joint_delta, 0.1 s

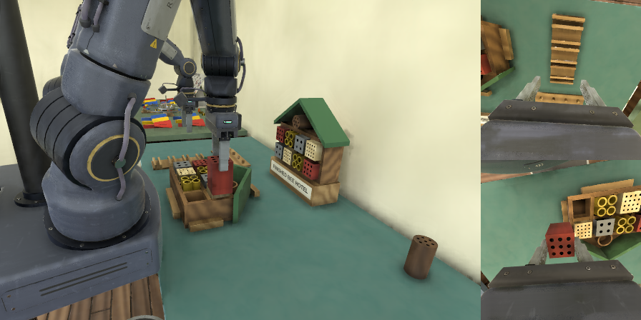R joints -20 23 11 124 -30 49 66, 324 -79 972, 0 0 -100, 22 97 0, 50. L joints 37 26 18 100 -33 53 -11, 426 393 939, 0 0 -100, 17 99 0, 80. Torso joints 542. Base. Camera 41 -607 1201, 51 79 -35, 85 -53 4

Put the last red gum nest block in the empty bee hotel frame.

R426541520485505502577492 B500500500
